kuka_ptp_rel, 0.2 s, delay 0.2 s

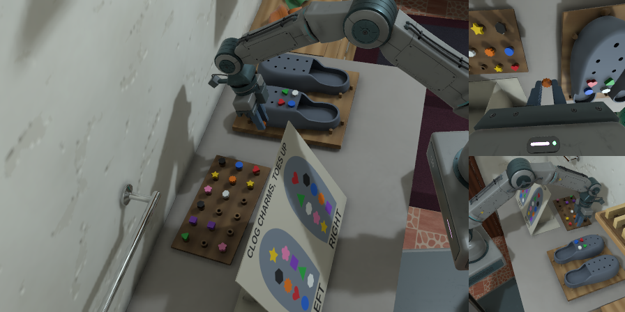R joints 24 52 8 71 -6 75 1, 596 -196 116, -28 10 -95, -30 -95 -1, 20. Torso joints 593. Base. Camera 564 864 1272, 7 -63 -77, -100 -1 -8

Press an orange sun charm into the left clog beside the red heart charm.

PTP_REL {A1 2.05, A2 0.13, A3 -0.78, A4 -1.47, A5 -0.68, A6 1.10, A7 -2.83}
GRIP(17.3)
